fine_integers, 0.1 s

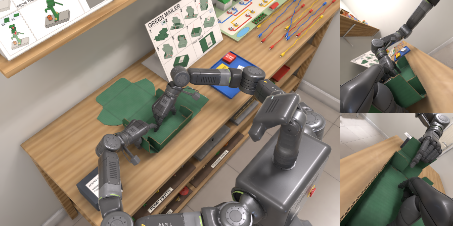R 546 -17 832, 1 0 -100, -2 100 0, 73, tips 15 -14 122, 15 105 124, 6 43 74, -9 40 66, -21 39 60. L 519 112 891, 2 -43 -90, -4 90 -43, 61, tips 14 7 124, 15 -96 125, 6 -44 74, -10 -40 66, -22 -39 60. Base. Camera -10 593 2018, 39 -45 -81, -74 -67 2
54554,-1681,83199,-331,31282,-19,7319,1538,-1384,12159,1490,10545,12363,593,4325,7413,-948,4028,6558,-2128,3903,5959,51868,11193,89107,-664,30543,-6987,6143,1372,676,12367,1516,-9577,12528,562,-4356,7424,-977,-4029,6615,-2154,-3913,5972,0,0,0

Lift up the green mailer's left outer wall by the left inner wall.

54326,-1861,81150,-320,31416,82,5828,1815,-626,12367,1690,10845,12163,571,4336,7388,-949,4031,6571,-2100,3913,5907,50688,9182,89354,-13,31031,-5284,4558,1489,217,12389,1527,-9494,12529,560,-4357,7435,-979,-4031,6579,-2096,-3917,5989,0,-4,-2
